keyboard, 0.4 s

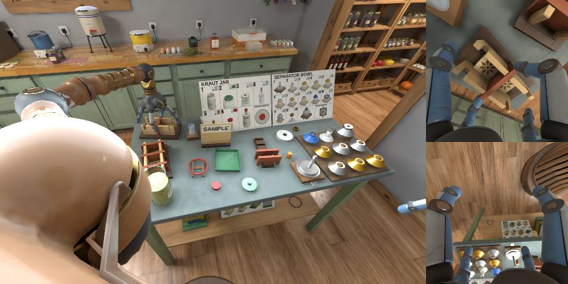R 607 459 145, 0 100 0, -79 0 61, 195, tips 0 -110 179, 109 0 179, 0 109 179, -109 0 179. L -311 610 796, 0 100 0, -3 0 -100, 106, tips 0 63 178, 116 0 177, 0 -63 178, -124 0 174. Base. Head 37 44. Camera 690, 0 70 72, 100 0 0

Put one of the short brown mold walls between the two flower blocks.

L> z5 thumb 0 14 2 middle 0 -21 3 ring 3 0 3
